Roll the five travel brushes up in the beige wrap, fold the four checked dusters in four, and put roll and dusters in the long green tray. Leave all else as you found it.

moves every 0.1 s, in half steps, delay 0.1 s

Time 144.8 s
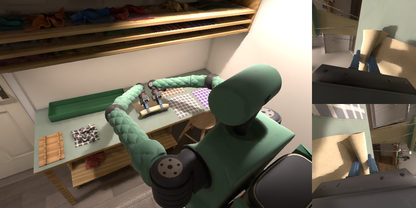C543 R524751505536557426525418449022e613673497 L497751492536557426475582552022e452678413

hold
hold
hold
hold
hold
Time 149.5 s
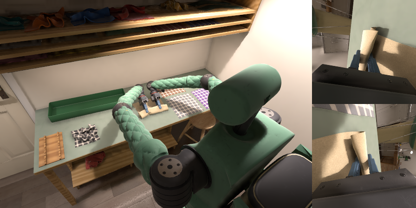C543 R521757510536557426526418449022e605674496 L494757497536557426475582552022e461678418

R506496484 L506496484
R506496484 L506496484
R505494485 L506494484
R505494485 L505494485
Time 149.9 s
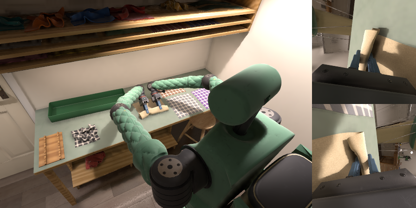C543 R522757507536557426525418449022e608674497 L495757494536557426475582552022e458678416

R506492487 L506494487
R505494488 L505494488
R501494493e477504496
hold
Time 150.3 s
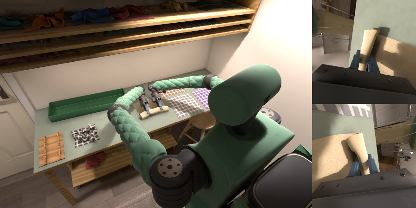C543 R523756505536557426525418449022e611673497 L497756492536557426475582552022e455678415

L500496497
hold
hold
hold
hold
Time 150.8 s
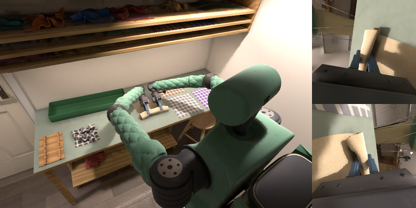C543 R523756505536557426525418449022e610672497 L496756492536557426475582551022e454678415

R501496496500500500515
hold
R501494496500500500523
R501492493
R502494494502500501503
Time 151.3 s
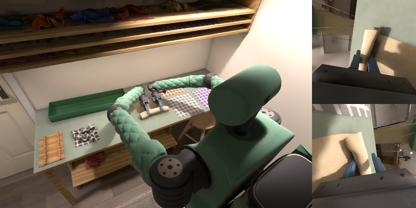C543 R524755505536557426525418449045e611672497 L497756492536557426475582551022e454678415

R500496497513500506500
R498500499524500512500
R499498502530500515500
R499498502530500515505 L500494494
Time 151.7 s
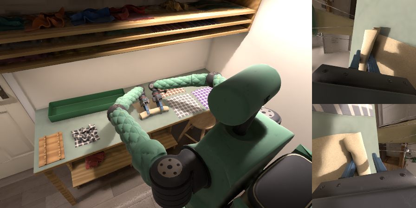C543 R524756505532567434530426440048e615670498 L497756492536557426475582551022e454678415

R497498503530500515500e517480504 Le530504515
R496500502530500515500 L500494497
R497498503530500515500
R499500502530500515500
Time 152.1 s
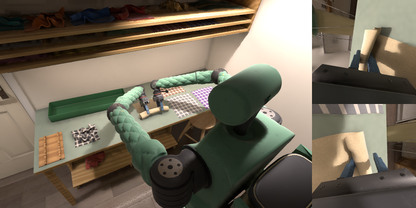C543 R523756506524584451537446425053e623663500 L497756492536557426475582551022e454677415

R499498502530500515500
R496498502530500515503e517488502
R497498503531500516500
R499496502530500515504
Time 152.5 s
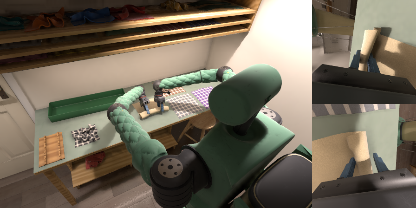C543 R523757507514595472542469415053e631659500 L497756492536557426475582551022e454677415

R499496502530502515500
R497496503531500516500
R499498502530500515500e514496499
R497498500530500515500
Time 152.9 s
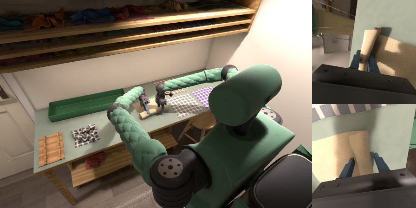C543 R522757508502600495544494410057e638656500 L497756492536557426475582551022e454677415

R496498499530500515500
R496498499530500515500
R494496500530500515500
R494496500530500515500e503504500
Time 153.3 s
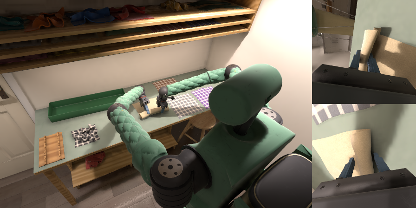C543 R521757508491598517543519412057e643655500 L497756492536557426475582551022e455677415

R493498499530500515500
R491496498530500515497
R491496498530500515500
R489496498532500515495
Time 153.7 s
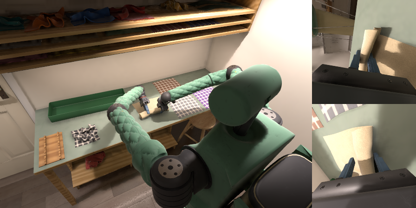C543 R520757509481590539540543419055e646656499 L497756492536557426475582551022e454677415

R489494498532500515500
R490494497528500513500
R494496498516500509500
hold
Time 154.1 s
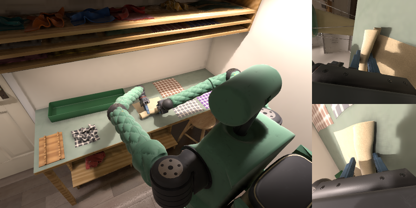C543 R518756509472578557534563430052e646662498 L497756492536557426475582551022e454677415

R500498497502500501500
hold
hold
R500496497500500500497
